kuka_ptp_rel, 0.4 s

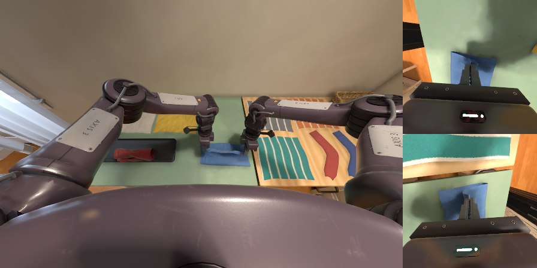R joints 78 41 -114 87 -69 5 47, 394 -237 831, -29 1 -96, -96 0 29, 2. L joints 79 -2 -119 65 -66 17 68, 413 -17 831, -29 0 -96, 96 0 -29, 2. Torso joints 816. Base. Head 0 60. Camera 123 -2 1509, 49 0 -87, 0 -100 0

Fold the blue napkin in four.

R: PTP_REL {A1 -2.77, A2 -9.01, A3 -1.25, A4 -16.65, A5 -1.40, A6 7.33, A7 -6.81}
R: GRIP(0.0)
L: PTP_REL {A1 -4.90, A2 -10.37, A3 -7.60, A4 -23.57, A5 -1.63, A6 13.35, A7 -10.80}
L: GRIP(1.5)
